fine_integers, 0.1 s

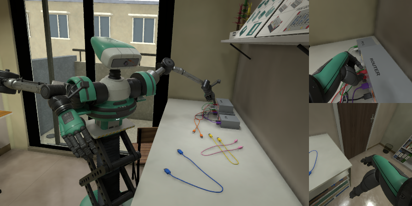R 416 -336 215, 15 44 -88, 94 -34 -1, 96, tips 15 -12 123, 21 106 124, 4 106 125, -13 107 122, -28 104 102. L 203 867 109, 39 35 -85, 68 -73 1, 4, tips 10 -35 122, 16 -64 125, 7 -45 63, -10 -43 56, -22 -42 51. Base. Camera 1019 -631 568, -68 67 -29, 69 72 5
41604,-33578,21515,-22907,-16067,-5587,9600,1496,-1204,12306,2110,10565,12424,396,10633,12532,-1254,10669,12162,-2814,10436,10222,20255,86695,10913,-26534,-10420,-7560,446,969,-3522,12215,1595,-6406,12547,659,-4529,6324,-1038,-4305,5643,-2194,-4169,5114,0,0,0

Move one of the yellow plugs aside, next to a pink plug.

41583,-33610,21502,-22904,-16065,-5590,9600,1492,-1200,12307,2112,10562,12425,393,10631,12533,-1256,10666,12164,-2815,10434,10224,19366,85186,13480,-26843,-9871,-7644,1281,1369,-2722,12415,1519,-6825,12542,659,-4229,6824,-1038,-4205,5943,-2194,-4069,5414,8,5,-4
